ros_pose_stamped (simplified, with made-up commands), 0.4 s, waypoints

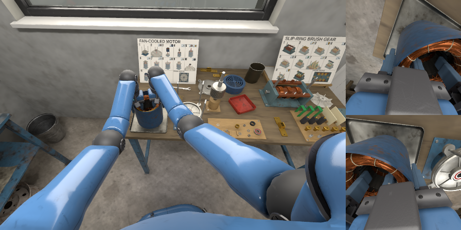R 681 -62 106, 0 1 -100, 2 -100 -1, 41. L 680 59 105, 0 0 -100, 0 -100 0, 41. Base. Head -13 53. Camera 102 -16 773, 59 -13 -80, -22 -98 0
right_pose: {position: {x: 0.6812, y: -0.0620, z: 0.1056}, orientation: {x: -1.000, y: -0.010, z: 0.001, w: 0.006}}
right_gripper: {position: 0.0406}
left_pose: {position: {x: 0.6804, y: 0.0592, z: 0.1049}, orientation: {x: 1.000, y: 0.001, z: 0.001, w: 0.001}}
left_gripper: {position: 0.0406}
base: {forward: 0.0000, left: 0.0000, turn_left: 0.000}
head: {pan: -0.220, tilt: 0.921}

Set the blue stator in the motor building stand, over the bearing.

right_pose: {position: {x: 0.6816, y: -0.0619, z: 0.1136}, orientation: {x: -1.000, y: -0.005, z: 0.001, w: 0.001}}
right_gripper: {position: 0.0311}
left_pose: {position: {x: 0.6805, y: 0.0581, z: 0.1134}, orientation: {x: 1.000, y: 0.001, z: 0.002, w: -0.004}}
left_gripper: {position: 0.0310}
base: {forward: 0.0000, left: 0.0001, turn_left: 0.000}
head: {pan: -0.218, tilt: 0.920}
